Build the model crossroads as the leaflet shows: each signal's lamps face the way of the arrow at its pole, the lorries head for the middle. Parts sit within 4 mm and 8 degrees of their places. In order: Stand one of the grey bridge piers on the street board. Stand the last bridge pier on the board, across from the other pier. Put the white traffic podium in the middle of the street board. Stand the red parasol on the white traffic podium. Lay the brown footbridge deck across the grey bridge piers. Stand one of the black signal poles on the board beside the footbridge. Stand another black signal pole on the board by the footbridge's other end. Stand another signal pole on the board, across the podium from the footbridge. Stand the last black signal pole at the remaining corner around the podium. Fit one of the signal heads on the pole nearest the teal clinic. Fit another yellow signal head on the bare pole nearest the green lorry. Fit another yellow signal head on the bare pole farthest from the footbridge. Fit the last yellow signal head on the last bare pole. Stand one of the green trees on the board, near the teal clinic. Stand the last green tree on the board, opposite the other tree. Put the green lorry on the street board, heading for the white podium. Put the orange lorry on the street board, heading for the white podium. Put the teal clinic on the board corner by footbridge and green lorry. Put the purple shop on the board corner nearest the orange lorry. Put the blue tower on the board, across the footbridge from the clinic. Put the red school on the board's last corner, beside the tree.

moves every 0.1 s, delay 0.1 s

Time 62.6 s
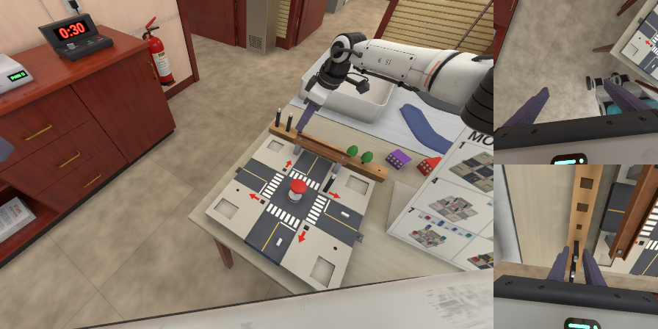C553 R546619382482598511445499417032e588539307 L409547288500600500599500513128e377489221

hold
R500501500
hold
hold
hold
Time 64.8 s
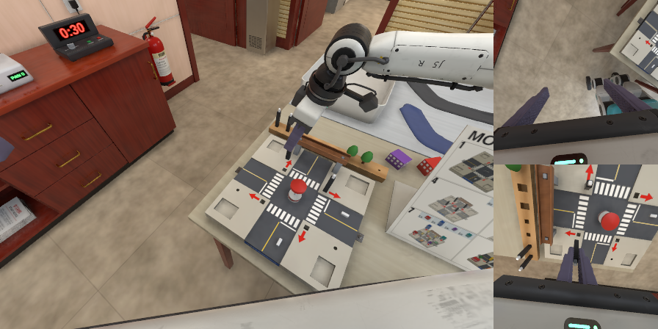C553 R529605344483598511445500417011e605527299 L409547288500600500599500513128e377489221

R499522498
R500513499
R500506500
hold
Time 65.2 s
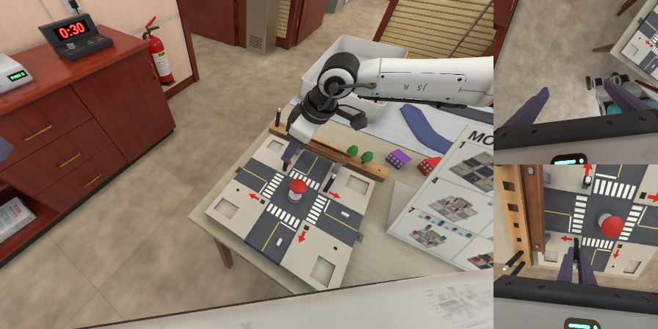C553 R528613343483598511445499417011e604532299 L409547288500600500599500513128e377489221

hold
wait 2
R501500501501500500500
hold
R500502500
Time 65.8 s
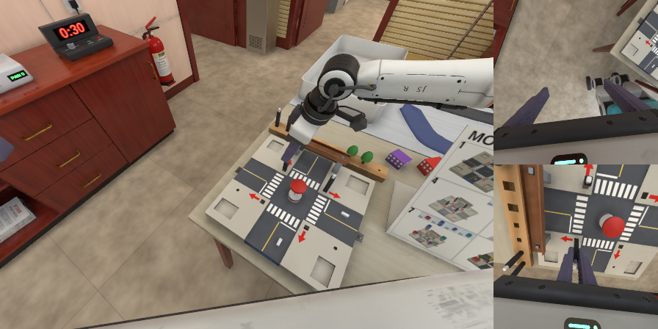C553 R529613343483598512445500417011e604532299 L409547288500600500599500513128e377489221

R500504500
R500505500
R500505500
R500505500e499499501
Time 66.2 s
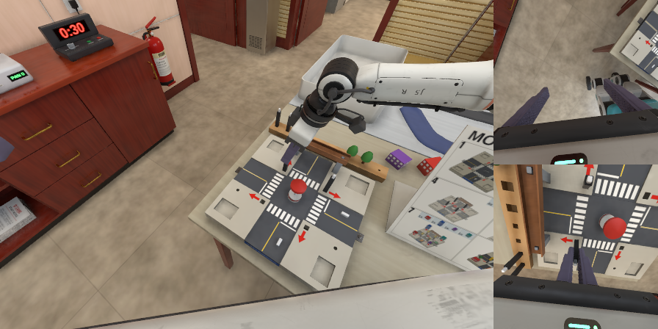C553 R529615343483598512445500417011e604533299 L409547288500600500599500513128e377489221

R500505500
R500505500
R500506500
R500505500
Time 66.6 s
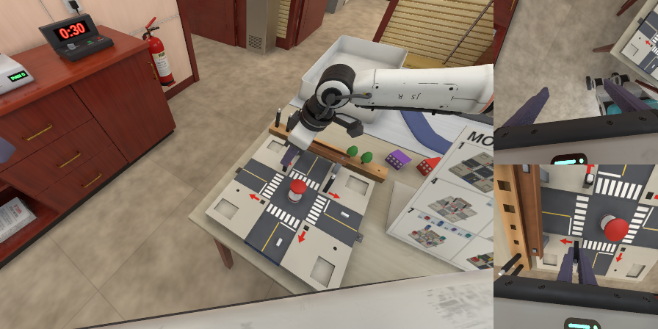C553 R529618343483598512445500417011e604533299 L409547288500600500599500513128e376490221

R500505500
R500505500
R500504500
hold
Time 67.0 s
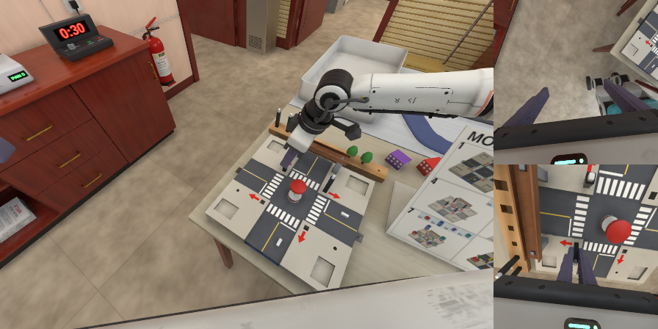C553 R529620344483598512445500417011e604534300 L409547288500600500599500513128e376490221

hold
R500500500
hold
hold
hold
R500500500500500500515
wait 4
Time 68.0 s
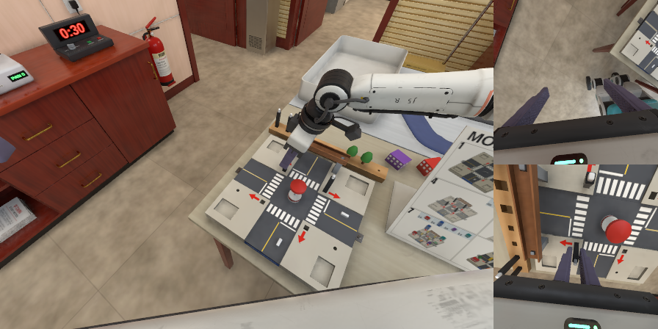C553 R529620343483598512445500417026e604534300 L409547288500600500599500513128e376490221

hold
R500498500
R500493500
R500484500
R500474500
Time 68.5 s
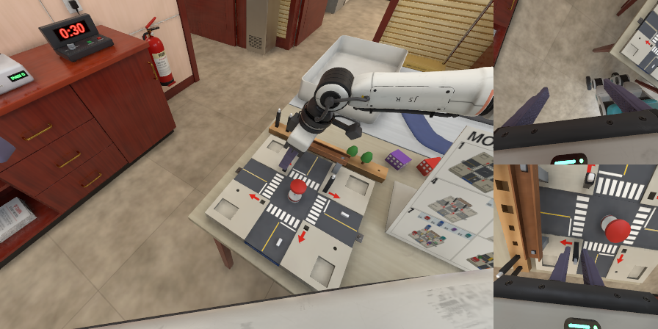C553 R529618343483598512445500417026e604534299 L409547288500600500599500513128e376490221

R501470504499497499500
R503474512498488496500
R504482519497480493506
R504490523496476491500
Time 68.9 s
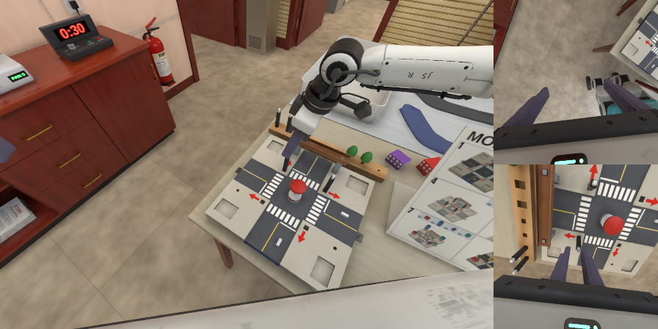C553 R529607346484598509452501413026e603529300 L409547288500600500599500513128e376490221

R505495525497475491500
R505498526498474490500
R506499526499474490500
R506499526500474490500
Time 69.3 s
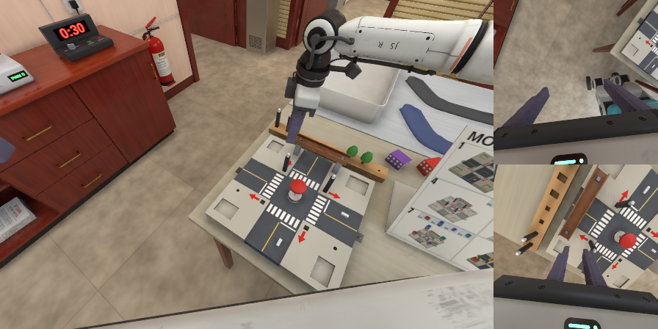C553 R531604357496600500488500401032e590528307 L409547288500600500599500513128e376490221

R506499526502473490500
R506499527503473490500
R506499528504474490500
R505500527505474490500
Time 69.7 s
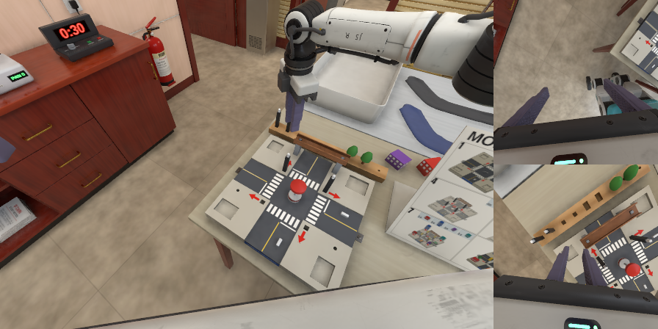C553 R534603368511599503528500404032e577528311 L409547288500600500599500513128e376490221

R505500527506474491500
R505500528507474492500
R505501527507475493500
R504502523506478494500
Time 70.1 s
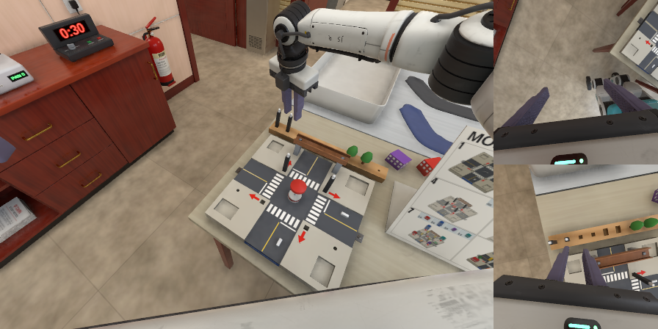C553 R536603381520596517564500423032e570528312 L409547288500600500599500513128e377490221

R503504518505483495500
R502506512504489497500
R501507506502494499500
R500504502501497500500
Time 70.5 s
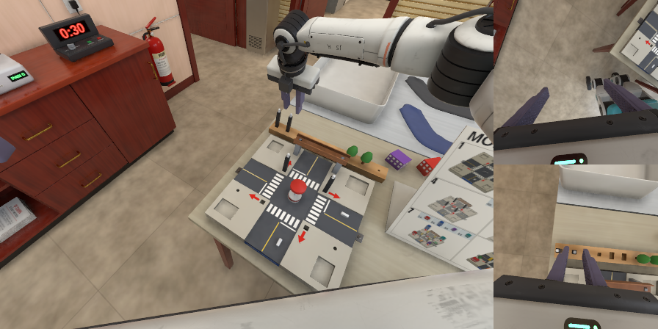C553 R538605389521593530582500442032e571529312 L409547288500600500599500513128e376490221

hold
hold
R501509501
R502519502
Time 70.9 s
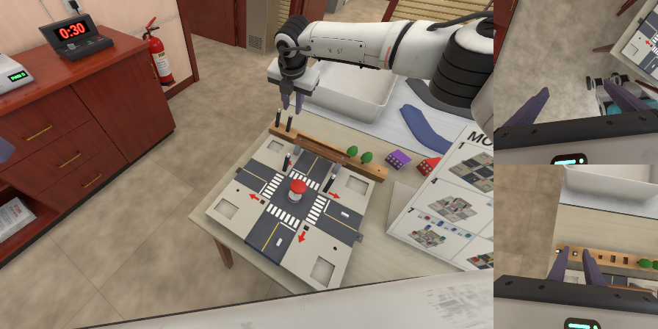C553 R538606389520593531583500445032e571529312 L409547288500600500599500513128e376490221

R501527502
R500529501
R500525500
R500516500501500500468
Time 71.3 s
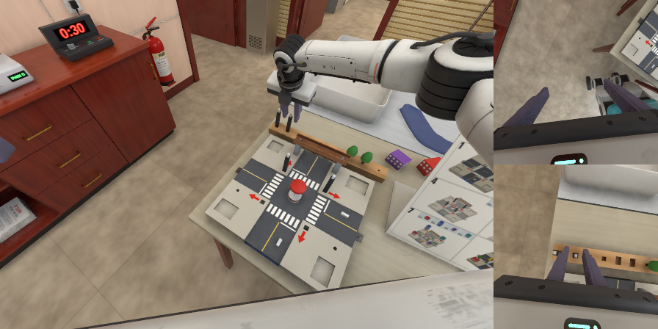C553 R538617390520593531583500445032e570535312 L409547288500600500599500513128e376490221

R500508500
hold
hold
R500500500
